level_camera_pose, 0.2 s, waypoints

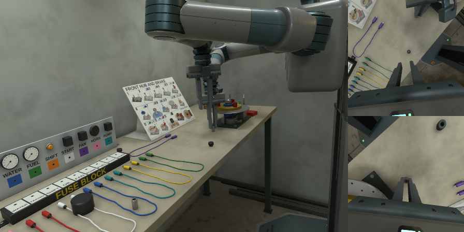R 164 364 1187, 0 100 0, -98 0 -19, 14. L 109 210 972, 0 100 0, 99 0 17, 28. Base. Camera 394, -2 24 97, 100 9 0
R541591547500600500402500481014 L527552493500600500599500517028 B500500500

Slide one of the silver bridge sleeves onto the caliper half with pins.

R541586547500600500402500481000
